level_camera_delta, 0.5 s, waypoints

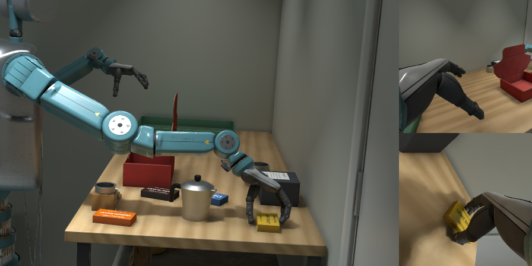R 207 531 1571, 6 94 -33, 100 -8 -3, 64, tips 14 6 124, 21 86 125, 4 85 125. L -245 315 2355, 27 74 -61, -94 35 2, 96, tips 15 12 123, 21 -106 124, 4 -106 125. Base. Camera 548, 1 19 98, 100 -6 0

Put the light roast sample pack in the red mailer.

R500502499500500500474t501513499i500491500m500493500 L501500499t500500500i500500500m500500500 B500500500
